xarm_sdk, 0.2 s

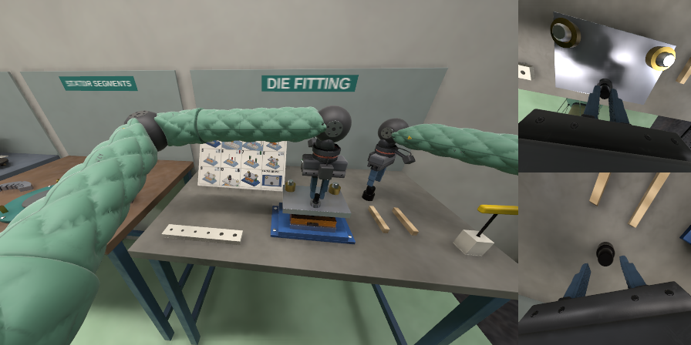R 831 -362 91, 0 -1 -100, -68 73 -1, 54. L 600 -93 159, 0 0 -100, 5 -100 0, 17. Base. Camera 153 11 472, 86 14 -49, 16 -99 0
right.set_servo_cartesian([830.5, -362.3, 90.6, -179.5, -0.2, -137.2])
right.set_gripper_position(415)
left.set_servo_cartesian([600.3, -93.2, 159.2, -179.8, 0.1, 2.7])
left.set_gripper_position(130)
base.move(0.0, 0.0, 0.0)

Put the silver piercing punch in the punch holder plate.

right.set_servo_cartesian([830.5, -362.1, 90.9, -179.5, -0.2, -137.2])
left.set_servo_cartesian([600.4, -93.1, 146.0, -179.9, 0.0, 2.6])
left.set_gripper_position(0)
